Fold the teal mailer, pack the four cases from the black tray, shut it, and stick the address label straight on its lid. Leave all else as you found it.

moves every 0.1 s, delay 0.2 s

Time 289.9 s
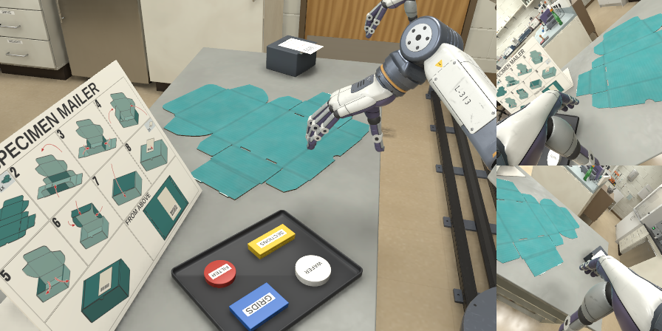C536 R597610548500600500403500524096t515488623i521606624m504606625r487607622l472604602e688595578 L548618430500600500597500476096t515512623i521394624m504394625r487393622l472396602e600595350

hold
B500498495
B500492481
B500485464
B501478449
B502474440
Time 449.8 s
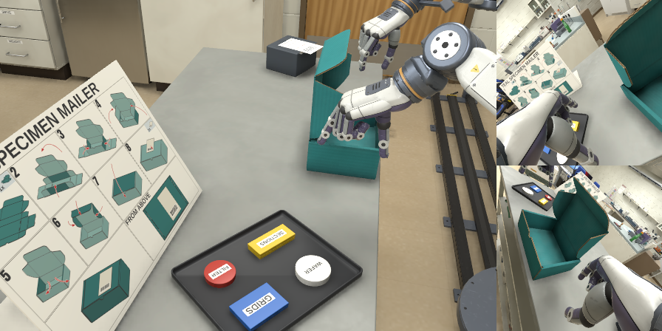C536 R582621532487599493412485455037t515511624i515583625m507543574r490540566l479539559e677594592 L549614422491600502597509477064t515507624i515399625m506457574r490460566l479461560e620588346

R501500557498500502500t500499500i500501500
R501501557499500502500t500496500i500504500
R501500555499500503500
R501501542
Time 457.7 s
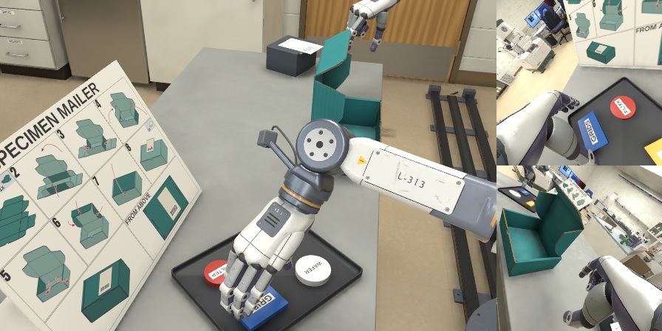C536 R575614539481598490413479456045t515506624i515588625m507543574r490540566l479539559e684586567 L508637366501600500577499563096t515510624i521397625m504396625r487396622l472398603e599590337

L499510499t500498501i500501500r500502500l500501501
L499520499t500493502m500501500r500504500l500503502
L499524499t500496501i500502500m500504500l500501501
L499521500t500498500i500500499m500504500
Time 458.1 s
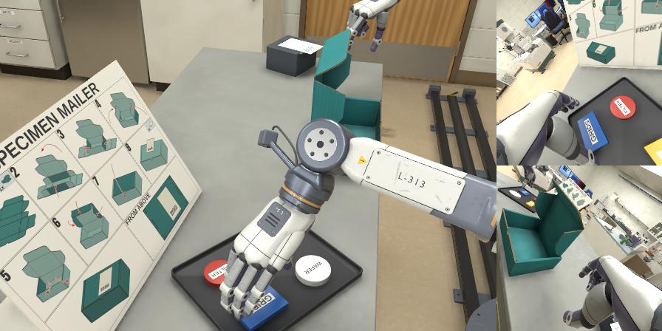C536 R576614539481598490413479456045t515506624i515588625m507543574r490540566l479539559e684586567 L508640366500600500578500563096t515509624i521400626m504396625r487398622l472398603e599592337

L500516500l501500500
L500511500l500502501
L500506500m500501500l500502501
hold
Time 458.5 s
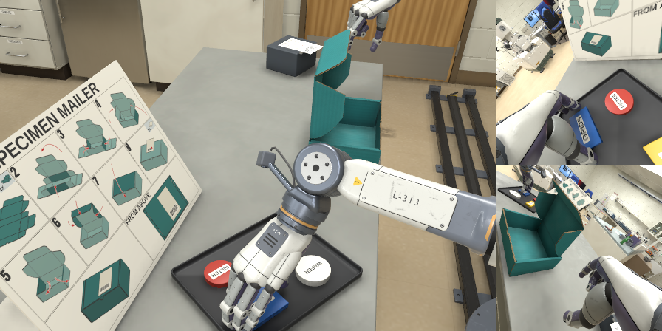C536 R576614539481598490413479456045t515506624i515588625m507543574r490540566l479539559e684586567 L508647366500600500578500563088t515505625i520405627m504400625r487400622l472399604e599595338

Lt500496501i501493498
Lt500490502i500496499m500503500r500503500l500502501
Lt500483502i501500500m500504500
Lt500481501i500504501m500506500
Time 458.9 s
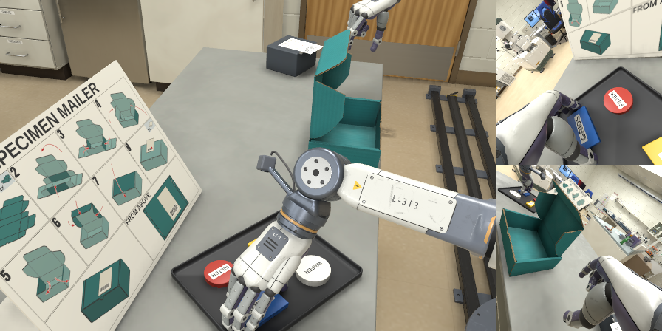C536 R576614539481598490413479456045t515506624i515588625m507543574r490540566l479539559e684586567 L508648366500600500578500563085t515502625i521403627m504400625r487401622l472401605e599595338

Lt501484500i500505501r500501500
Lm500504500r500502500l500501501
Li500507501m500504500l500502501
Lt501489499r500503500
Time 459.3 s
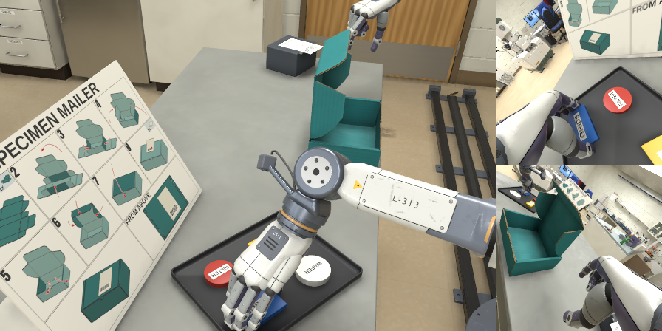C536 R576614539481598490413479456045t515506624i515588625m507543574r490540566l479539559e684586567 L508648366500600500578499563072t515492626i521404627m504405625r487404622l472403606e599595338

Li500507501m500505500l500501501
Lt500488499i500507500r500502500
Lt500486499i500508500m500506500r500503500l501502501
L501494500
L502481502t500485499i500508500m500506500l500502501
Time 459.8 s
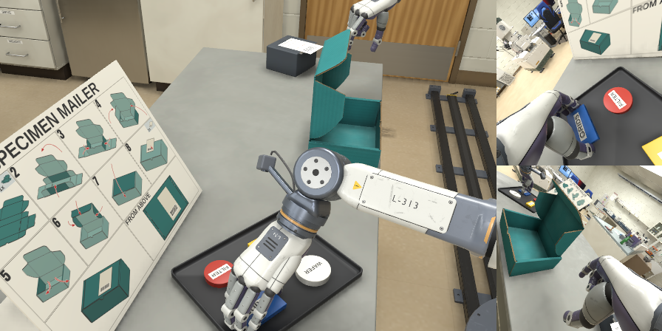C536 R576614539481598490413479456045t515506624i515588625m507543574r490540566l479539559e684586567 L508648366500600500578500563071t515492626i521406627m504406625r487406622l472405607e599595338

L509474510500503501500i500509500m500507500l500502501
L522477524500508500500e504491488
L532484535500511500500t500484499r500502500e506494487
L536488539500512500500e505497490
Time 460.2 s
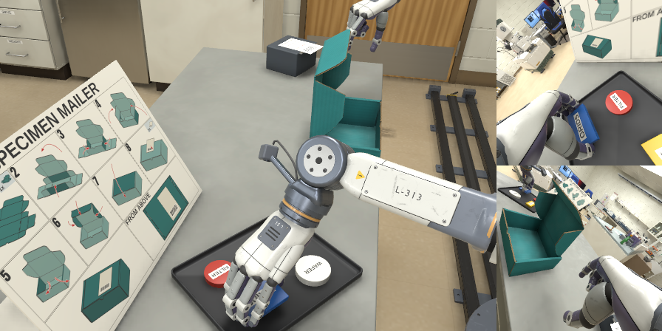C536 R575614539481598490413479456045t515506624i515588625m507543574r490540566l479539559e684586567 L510642368500600500579500561070t515492625i521407626m504407625r487407622l472408608e600592335

L537490540500513500500e504499493
L538490541500513499500e502498496
L539490542500513499500
L538490542500513499500
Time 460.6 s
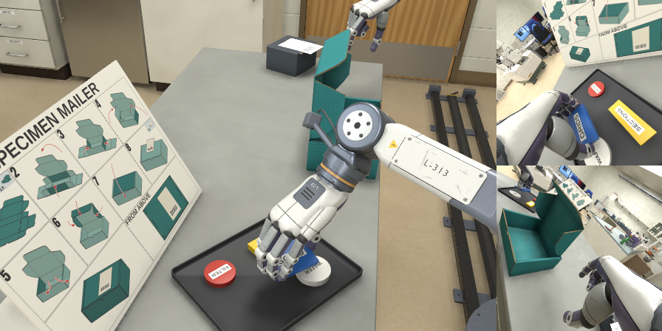C536 R575614539481598490413479456045t515506624i515588625m507543574r490540566l479539559e684586567 L525636384499600500589501546070t515492625i521407626m504407625r487408621l472408608e602591332

L538490542501513499500
L538490542501513499500
L539490541500513499500
L538490541500513500500e492499514
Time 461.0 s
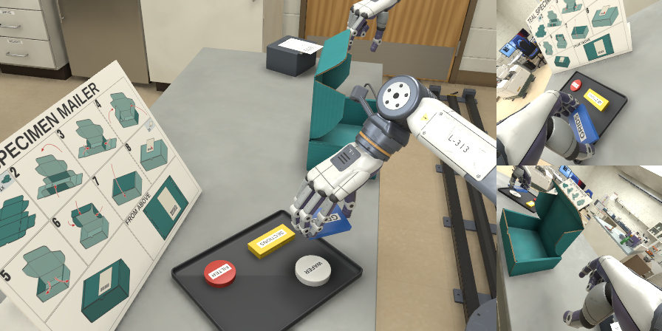C536 R576614539481598490413479456045t515506624i515588625m507543574r490540566l479539559e684586567 L540632401500600500595500530070t515492625i521407626m504407625r487408621l472408608e601592334

L537490543500513500500e490498518
L536490543500512499500
L532492545500512499500
L528493547500513500500
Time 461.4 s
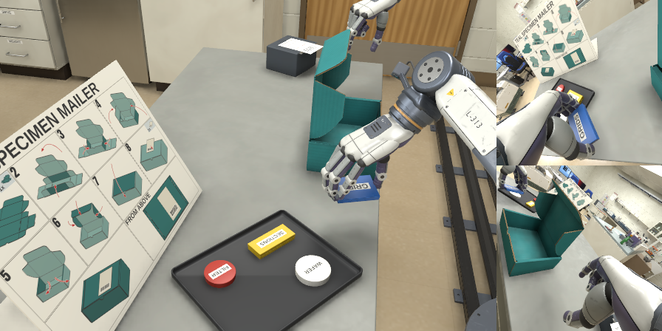C536 R576614539481598490413479456045t515506624i515588625m507543574r490540566l479539559e684586567 L555628418499600500599501512070t515492625i521407626m504407625r487408621l472408608e597592342

L523495549500513500500e487499536
L519496552500513499500
L516497554500513499500
L514499555501513500500
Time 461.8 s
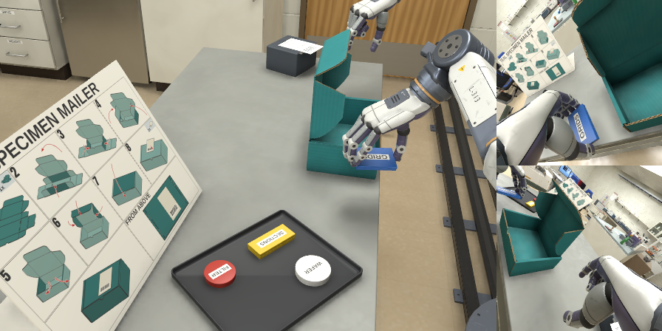C536 R576614539481598490413479456045t515506624i515588625m507543574r490540566l479539559e684586567 L565625438500600500600500494070t515492625i521407626m504407625r487408621l472408608e591592356

L510499555501510500500
L505500555500506500500t500483499i499510501r500502500l500501500e497498550
L500501556e499494551
L497503557
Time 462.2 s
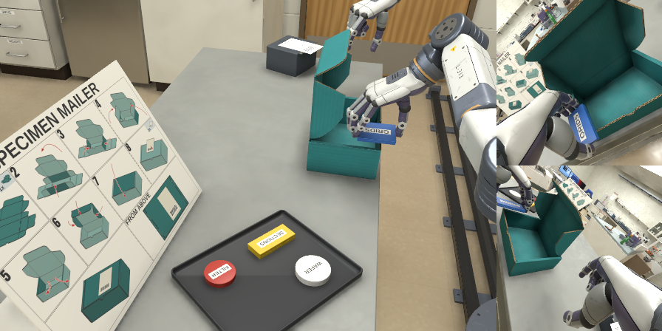C536 R576614539481598490413479456045t515506624i515588625m507543574r490540566l479539559e684586567 L570625460501600500598499479070t515492625i521407626m504407625r487408621l472408608e589592375

L496504556
L495503557
L496503544
L498501523501500501500
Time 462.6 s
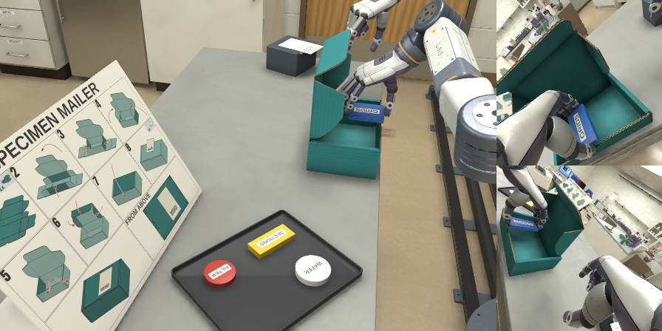C536 R576614539482598490413479456045t515506624i515588625m507543574r490540566l479539559e684586567 L569626483501600499597499478070t515492625i520407626m504407625r487409621l472409608e591590398

hold
hold
hold
L490516503
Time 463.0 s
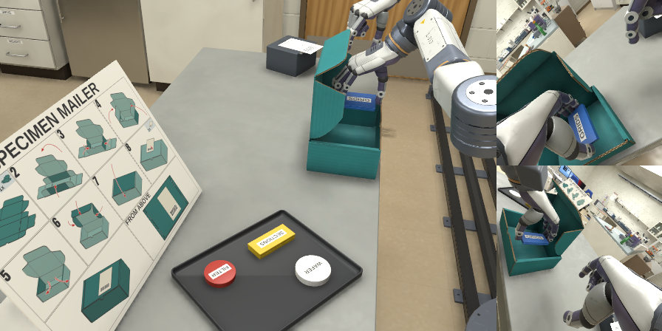C536 R576614539481598490413479456045t515506624i515588625m507543574r490540566l479539559e684586567 L568626492500600500597500478070t515492625i520407626m504407625r487409621l472409608e592590403

L482533506e504512503
L484546504t499483498e505517502
L493547502e506521500
L499538500e505518499
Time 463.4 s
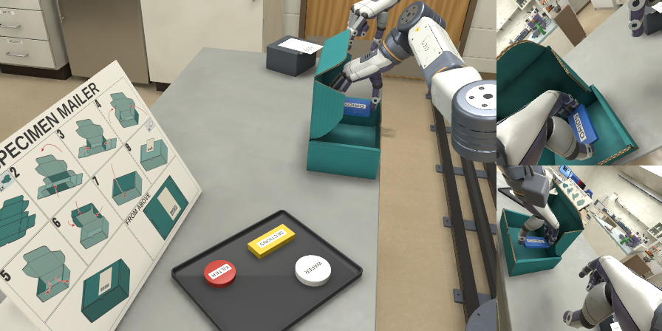C536 R576614539481598490413479456045t515506624i515588625m507543574r490540566l479539559e684586567 L563635493500600500597500477070t515492625i520407626m504407625r487409621l472409608e594594404

L500523500t500487500i500507501m500505500
L500510500t500496500i500502500m500502500r500501500
Lt500501500i500499500m500499500r500499500l500499500
Lt500503500i500497500m500497500r500497500
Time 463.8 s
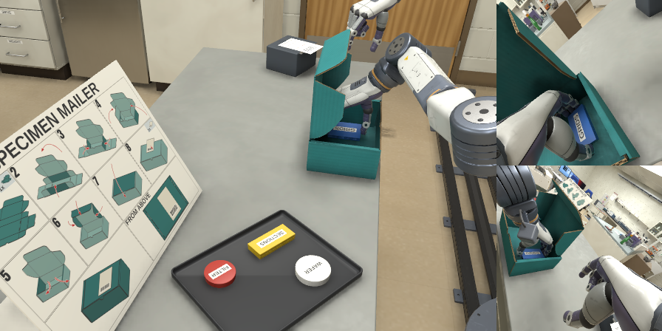C536 R576614539481598490413479456045t515506624i515588625m507543574r490540566l479539559e684586567 L562648493500600500597500477071t514492625i521407626m504407625r487408621l472409608e595599404

Lt500504500i500496500m500495500r500495500l500496499
Lt501510500i500495500m500495500r500494500l500492496
Li500497500m500497500l500493497
Li500500499
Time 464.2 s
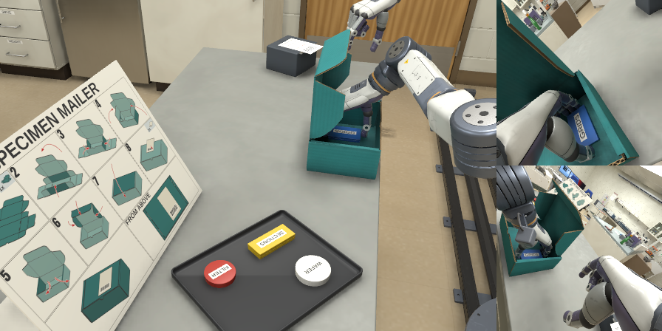C536 R576614539481598490413479456045t515506624i515588625m507543574r490540566l479539559e684586567 L563649493500600500597500478078t514496625i521403626m504403625r487404621l472407608e595600404

hold
Ll500499500
hold
hold
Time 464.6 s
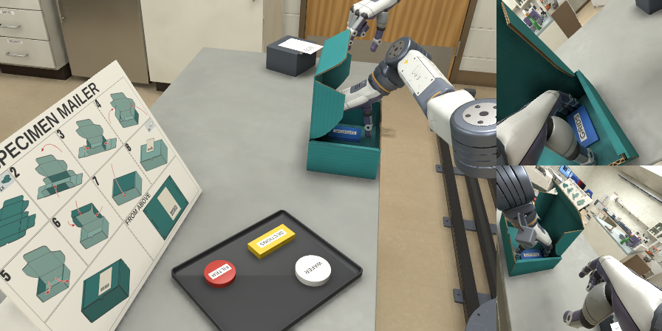C536 R576614539481598490413479456045t515506624i515588625m507543574r490540566l479539559e684586567 L563649493500600500597500478088t515504625i521402625m504401625r487401621l472401605e595600404

L500485500
L500468500
L500454499
L502451495t500501499i500499500e492475496
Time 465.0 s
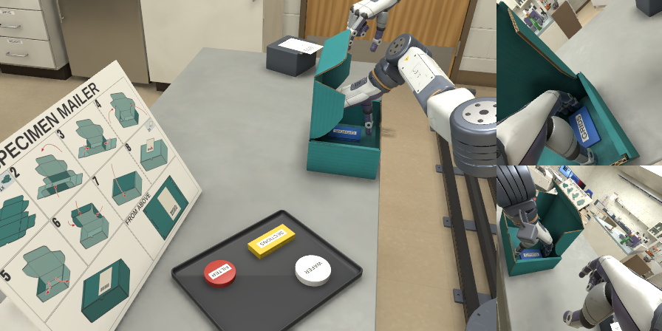C536 R575614539481598490413479456045t515506624i515588625m507543574r490540566l479539559e684586567 L562643493500600500597500478088t515504625i521402625m504401625r487401621l472401605e594597404

L506462479
L511477462t500502500i500499500m500499500r500499500l500499500
L515489450i500499500
L516493446t500501500i500499500m500498500r500498500l500499499
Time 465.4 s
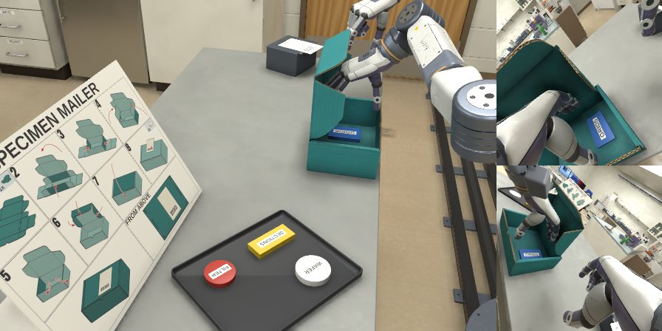C536 R576614540481598490413479456045t515506624i515588625m507543574r490540566l479539559e684586567 L565627486499600500597501478090t515506624i521401625m504401625r487401621l472401605e590591397

L514496445500499499500e495502449
L508497445499496499500t500501500i500499500
L500500444499491499500
L493502443500487499500t500501500i500499500m500499500r500499500l499496498
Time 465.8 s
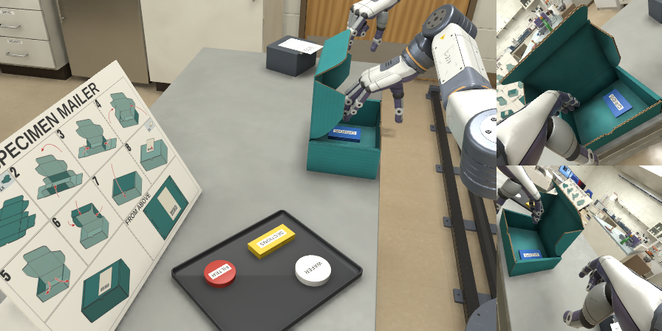C536 R576614539481598490413479456045t515506624i515588625m507543574r490540566l479539559e684586567 L570625464499600501598501480092t515507624i521400625m504399625r487399621l473403606e589592376

L488503443500485499500e506502456
L484503445499484500500t500501500i500499500m500498500r500498500l499495498e507499459
L479504451499484500500i500499500e507497465
L473504456499484500500t500502500i500498500m500498500r500498500
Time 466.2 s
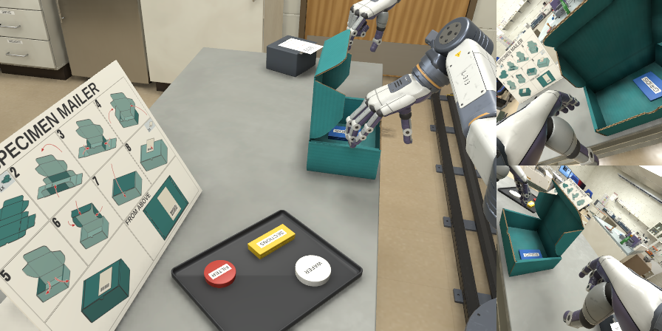C536 R576614539481598490413479456045t515506624i515588625m507543574r490540566l479539559e684586567 L567625441500600501600500499095t515508624i521398625m504398625r487398621l472401605e591593358

L464504463500485499500i500499500
L457505468500485499500i500499500l500499499
L452506472500485500500m500499500r500499500
L450506474499484501500t500501500i500499500m500498500l500499499
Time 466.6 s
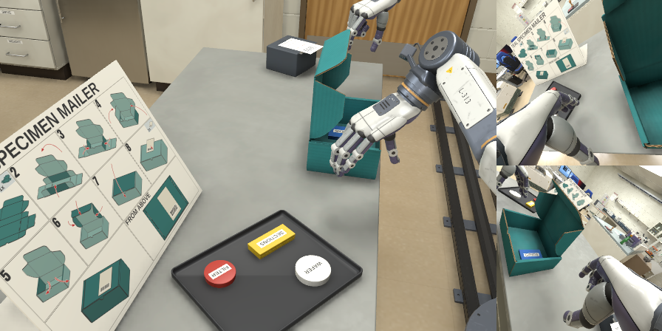C536 R576614539481598490413479456045t515506624i515588625m507543574r490540566l479539559e684586567 L553627425501600501598499521096t515510624i521396625m504397625r487396621l472398603e594592349

L449506476499484501500r500499500l501501501
L448506477500485501500t500502500i500499500r500498500l501501501e496495509
L447506477500485501500l501500500
L449508476500484501500i500498499m500499500l500498499
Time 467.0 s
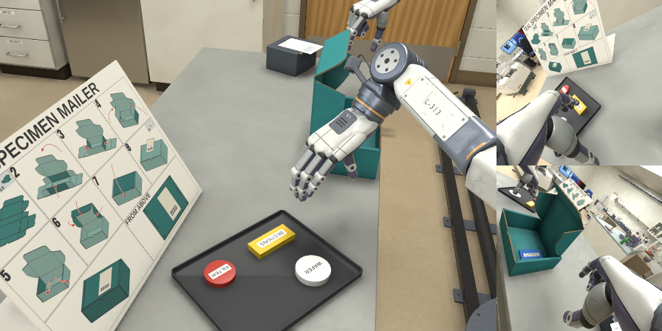C536 R576614539481598490413479456045t515506624i515588625m507543574r490540566l479539559e684586567 L533630414501600500591499542096t515511623i521396625m504395625r487395621l472398603e593592351

L458516473500484500500t500501500
L470522472500486501500
L484517480500491501500
L494507493500496501500
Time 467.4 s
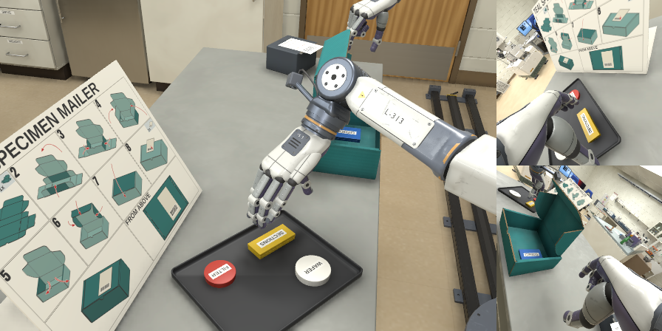C536 R575614539481598490413479456045t515506624i515588625m507543574r490540566l479539559e684586567 L516635403501600500580499560096t515512623i521395624m504394625r487393621l472396602e592592356

L499500500
hold
hold
hold
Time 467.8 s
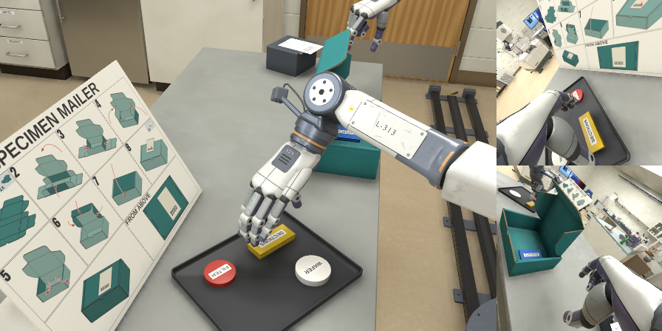C536 R576614539481598490413479456045t515506624i515588625m507543574r490540566l479539559e684586567 L514637401500600500577500563096t515512623i521394624m504394625r487393621l472396602e592593356

hold
hold
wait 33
L499512498t500499501i500501501m500501500r500501500
L498523496t500497501i500502501m500502500r500503500l500502501
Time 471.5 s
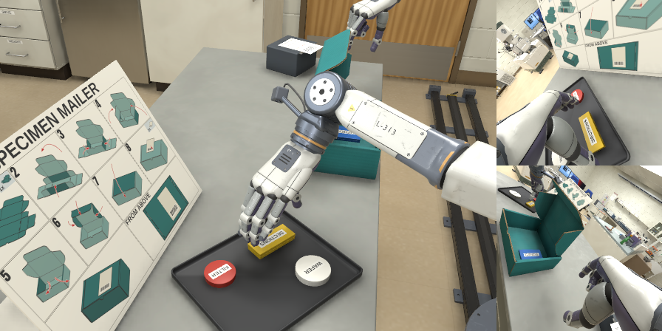C536 R576614539481598490413479456045t515506624i515588625m507543574r490540566l479539559e684586567 L514637401500600500577500563096t515512623i521394624m504394625r487393621l472396602e592593356

L499525497
L500519499
L500513500e500501500
L500511500e500500500
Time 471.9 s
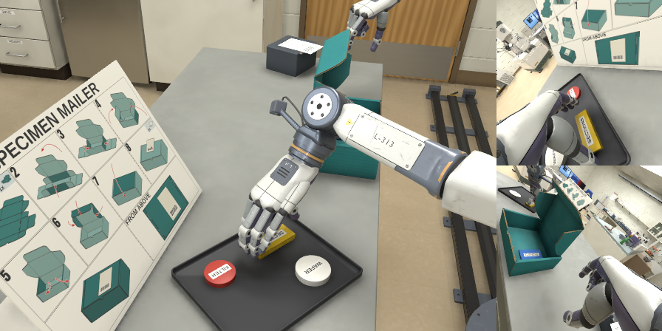C536 R575614539481598490413479456045t515506624i515588625m507543574r490540566l479539559e684586567 L514645400500600500577500563096t515510624i521396625m504396625r487396621l472398603e593596356

Le500501501
L500503500
hold
Lt500494500i500505500m500506500r500506500l500502501
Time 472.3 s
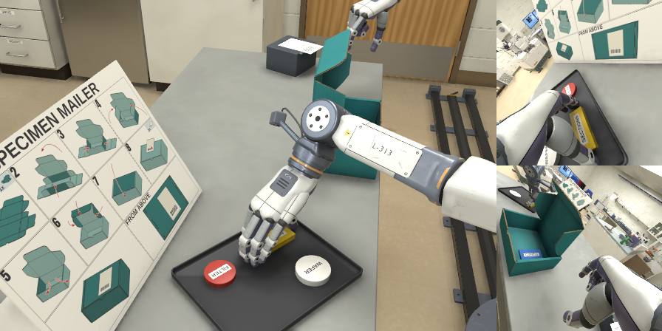C536 R576614539481598490413479456045t515506624i515588625m507543574r490540566l479539559e684586567 L514648400500600500577500563096t515509624i521396625m504396625r487396621l472398603e593597357

Lt500488500i500512500m500512500r500513500l500506503
Lt500488500i500512500m500512500r500513500l500506503
Lt500489500i500511500m500513500r500511500
Lt500496501i500502501m500500501r500503500l500506503
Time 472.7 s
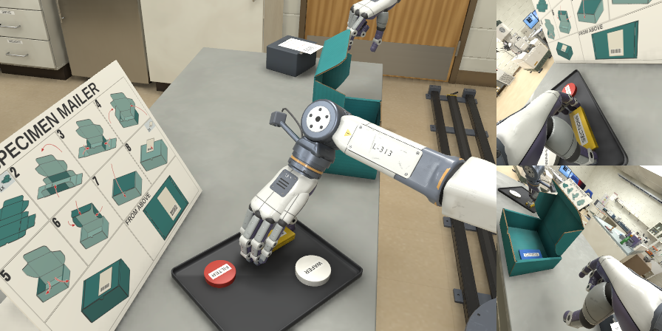C536 R576614539481598490413479456045t515506624i515588625m507543574r490540566l479539559e684586567 L514648400500600500577500563080t515500624i521406625m504405625r487408621l472403606e593597357

Lt500488501i500506501m500500501
Lt500479500i500509501m500501500
Lt501477500i500512501m500503500
Li500513501m500505500
